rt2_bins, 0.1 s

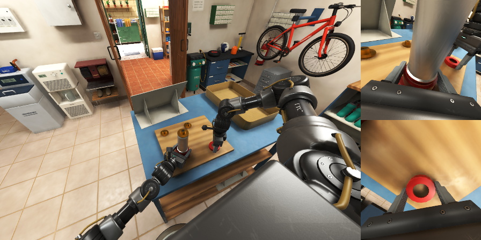R 407 -454 854, 0 1 -100, 77 -64 0, 67. L 472 -265 888, 49 -84 -25, -86 -50 0, 73. Base. Camera 122 -42 1506, 63 -36 -69, -50 -87 0

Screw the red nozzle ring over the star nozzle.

0 128 129 136 128 128 128 122 128 128 128 128 128 128 108 128 128 128
